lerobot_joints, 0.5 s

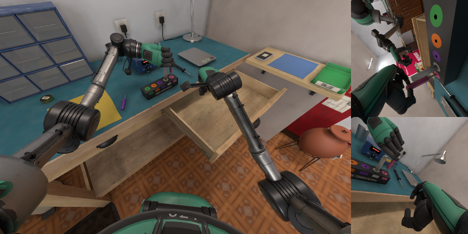R joints 33 14 -30 116 -2 -74 29, 579 -61 945, 42 5 -91, 90 12 42, 16, tips 18 25 107, 17 68 108, 6 43 74, -10 40 66, -21 39 59. L joints 65 17 -21 54 100 -84 -151, 674 73 1010, 66 -69 -31, 73 69 2, 3, tips 18 -34 106, 18 -58 108, 6 -44 68, -10 -41 61, -21 -40 55. Torso joints 230. Base. Head 5 44. Camera 141 7 1274, 61 6 -79, 9 -100 -1
{"right_j1.pos": 33.1, "right_j2.pos": 13.9, "right_j3.pos": -30.3, "right_j4.pos": 115.6, "right_j5.pos": -2.4, "right_j6.pos": -74.0, "right_j7.pos": 28.9, "right_grip.pos": 17, "right_thumb_x.pos": 17.5, "right_thumb_y.pos": 25.0, "right_thumb_z.pos": 106.6, "right_index_x.pos": 17.3, "right_index_y.pos": 68.5, "right_index_z.pos": 107.6, "right_middle_x.pos": 6.5, "right_middle_y.pos": 43.3, "right_middle_z.pos": 74.2, "right_ring_x.pos": -9.6, "right_ring_y.pos": 40.0, "right_ring_z.pos": 65.8, "right_little_x.pos": -20.9, "right_little_y.pos": 39.4, "right_little_z.pos": 59.1, "left_j1.pos": 65.5, "left_j2.pos": 17.0, "left_j3.pos": -21.1, "left_j4.pos": 53.8, "left_j5.pos": 100.4, "left_j6.pos": -83.5, "left_j7.pos": -151.0, "left_grip.pos": 3, "left_thumb_x.pos": 18.3, "left_thumb_y.pos": -33.6, "left_thumb_z.pos": 106.0, "left_index_x.pos": 18.4, "left_index_y.pos": -58.4, "left_index_z.pos": 108.0, "left_middle_x.pos": 6.3, "left_middle_y.pos": -44.2, "left_middle_z.pos": 68.1, "left_ring_x.pos": -9.7, "left_ring_y.pos": -40.9, "left_ring_z.pos": 61.1, "left_little_x.pos": -21.4, "left_little_y.pos": -40.3, "left_little_z.pos": 55.2, "t1.pos": 230.2, "forward.pos": 0.0, "left.pos": 0.0, "turn_left.pos": 0.0, "pan.pos": 5.0, "tilt.pos": 44.0}

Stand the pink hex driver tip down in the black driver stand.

{"right_j1.pos": 33.1, "right_j2.pos": 13.9, "right_j3.pos": -30.3, "right_j4.pos": 115.6, "right_j5.pos": -2.4, "right_j6.pos": -74.0, "right_j7.pos": 28.9, "right_grip.pos": 16, "right_thumb_x.pos": 17.5, "right_thumb_y.pos": 25.0, "right_thumb_z.pos": 106.6, "right_index_x.pos": 17.3, "right_index_y.pos": 68.0, "right_index_z.pos": 107.5, "right_middle_x.pos": 6.5, "right_middle_y.pos": 43.3, "right_middle_z.pos": 74.3, "right_ring_x.pos": -9.7, "right_ring_y.pos": 40.5, "right_ring_z.pos": 65.7, "right_little_x.pos": -20.6, "right_little_y.pos": 39.4, "right_little_z.pos": 59.1, "left_j1.pos": 63.5, "left_j2.pos": 16.6, "left_j3.pos": -20.4, "left_j4.pos": 52.9, "left_j5.pos": 100.6, "left_j6.pos": -82.9, "left_j7.pos": -154.6, "left_grip.pos": 0, "left_thumb_x.pos": 18.6, "left_thumb_y.pos": -34.9, "left_thumb_z.pos": 104.8, "left_index_x.pos": 19.2, "left_index_y.pos": -55.1, "left_index_z.pos": 106.3, "left_middle_x.pos": 6.3, "left_middle_y.pos": -43.7, "left_middle_z.pos": 68.5, "left_ring_x.pos": -9.8, "left_ring_y.pos": -40.6, "left_ring_z.pos": 61.3, "left_little_x.pos": -21.3, "left_little_y.pos": -39.7, "left_little_z.pos": 55.6, "t1.pos": 230.2, "forward.pos": -0.1, "left.pos": 0.0, "turn_left.pos": 0.0, "pan.pos": 5.0, "tilt.pos": 44.0}
